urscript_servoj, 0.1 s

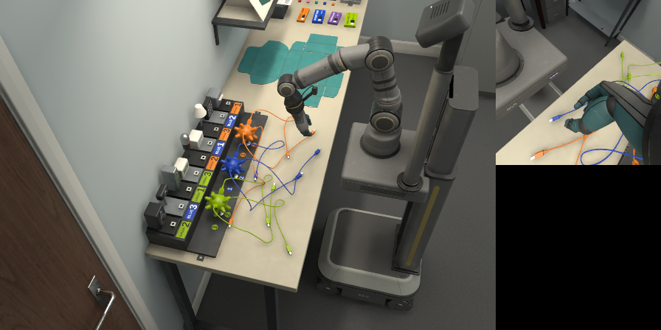R joints 0 6 12 114 8 78 -84, 317 60 174, -25 -52 -82, -22 85 -47, 14, tips 12 21 105, 13 58 105, 6 37 63. Torso joints 573. Base. Camera 105 1312 1491, 23 -60 -77, -96 -27 -7
servoj([0.0062, 0.1052, 0.2118, 1.9970, 0.1468, 1.3578, -1.4680])
rq_move(212)
set_thumb([0.012, 0.021, 0.105])
set_index([0.013, 0.058, 0.105])
set_middle([0.006, 0.037, 0.063])
set_torso([0.573])
set_base([0.000, 0.000, 0.0000])

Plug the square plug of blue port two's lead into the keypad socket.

servoj([-0.0426, 0.3696, 0.2680, 1.8988, 0.0629, 1.4909, -1.6961])
rq_move(211)
set_thumb([0.012, 0.020, 0.104])
set_index([0.012, 0.058, 0.105])
set_base([0.000, 0.000, 0.0001])
